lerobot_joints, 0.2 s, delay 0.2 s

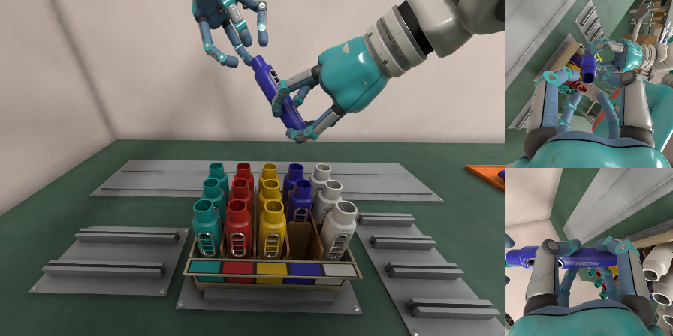R joints 76 56 -81 126 46 -45 -80, 450 -65 209, 46 55 -70, -86 10 -50, 35, tips 0 -24 123, 22 0 122, 0 25 123, -28 0 123. L joints 94 26 -79 47 -38 90 -46, 505 9 302, -44 -53 -72, 22 -84 49, 39, tips 0 27 123, 27 0 123, 0 -26 123, -27 0 123. Torso joints 447. Base. Head 0 34. Camera 166 0 304, 83 0 -56, 0 -100 0
{"right_j1.pos": 76.5, "right_j2.pos": 56.1, "right_j3.pos": -81.0, "right_j4.pos": 125.5, "right_j5.pos": 45.6, "right_j6.pos": -45.3, "right_j7.pos": -80.1, "right_grip.pos": 28, "right_thumb_x.pos": 0.0, "right_thumb_y.pos": -23.7, "right_thumb_z.pos": 123.0, "right_index_x.pos": 21.8, "right_index_y.pos": 0.0, "right_index_z.pos": 122.2, "right_middle_x.pos": 0.0, "right_middle_y.pos": 24.8, "right_middle_z.pos": 122.6, "right_ring_x.pos": -27.7, "right_ring_y.pos": 0.0, "right_ring_z.pos": 122.7, "left_j1.pos": 94.1, "left_j2.pos": 25.6, "left_j3.pos": -79.0, "left_j4.pos": 46.8, "left_j5.pos": -38.5, "left_j6.pos": 89.6, "left_j7.pos": -45.5, "left_grip.pos": 31, "left_thumb_x.pos": 0.0, "left_thumb_y.pos": 26.6, "left_thumb_z.pos": 122.9, "left_index_x.pos": 26.7, "left_index_y.pos": 0.0, "left_index_z.pos": 123.0, "left_middle_x.pos": 0.0, "left_middle_y.pos": -26.3, "left_middle_z.pos": 122.7, "left_ring_x.pos": -26.8, "left_ring_y.pos": 0.0, "left_ring_z.pos": 122.7, "t1.pos": 446.8, "forward.pos": 0.0, "left.pos": 0.0, "turn_left.pos": 0.0, "pan.pos": 0.1, "tilt.pos": 33.8}

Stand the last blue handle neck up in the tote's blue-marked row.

{"right_j1.pos": 76.4, "right_j2.pos": 56.2, "right_j3.pos": -81.0, "right_j4.pos": 125.4, "right_j5.pos": 45.6, "right_j6.pos": -45.2, "right_j7.pos": -80.1, "right_grip.pos": 16, "right_thumb_x.pos": 0.0, "right_thumb_y.pos": -5.0, "right_thumb_z.pos": 114.3, "right_index_x.pos": -0.1, "right_index_y.pos": 0.0, "right_index_z.pos": 111.7, "right_middle_x.pos": -3.0, "right_middle_y.pos": 0.8, "right_middle_z.pos": 110.6, "right_ring_x.pos": -2.1, "right_ring_y.pos": 0.0, "right_ring_z.pos": 111.0, "left_j1.pos": 93.8, "left_j2.pos": 23.5, "left_j3.pos": -79.1, "left_j4.pos": 44.1, "left_j5.pos": -38.7, "left_j6.pos": 90.4, "left_j7.pos": -46.6, "left_grip.pos": 24, "left_thumb_x.pos": 0.0, "left_thumb_y.pos": 21.6, "left_thumb_z.pos": 122.9, "left_index_x.pos": 21.7, "left_index_y.pos": 0.0, "left_index_z.pos": 123.0, "left_middle_x.pos": 0.0, "left_middle_y.pos": -22.3, "left_middle_z.pos": 122.7, "left_ring_x.pos": -22.8, "left_ring_y.pos": 0.0, "left_ring_z.pos": 122.7, "t1.pos": 446.8, "forward.pos": 0.1, "left.pos": 0.0, "turn_left.pos": 0.0, "pan.pos": 0.1, "tilt.pos": 33.8}
